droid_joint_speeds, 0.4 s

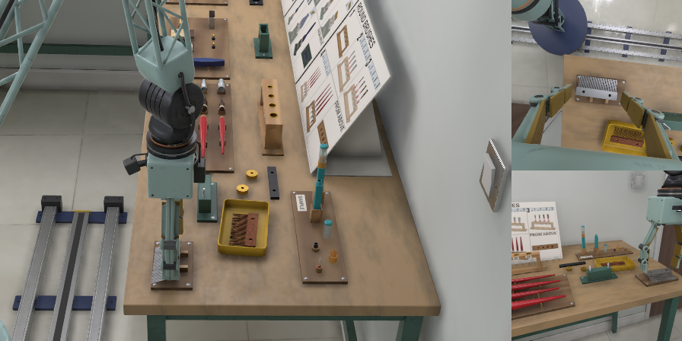R joints 49 31 138 0 10 43, 363 -382 55, 0 0 -100, 100 -4 0, 124. Torso joints 109. Base. Camera -917 -413 1136, 82 -8 -57, -6 -100 5

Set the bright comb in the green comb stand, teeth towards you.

[0.01, 0.05, -0.01, 0.00, -0.05, 0.01, 0.30, 0.000, 0.000, 0.000, 0.000]
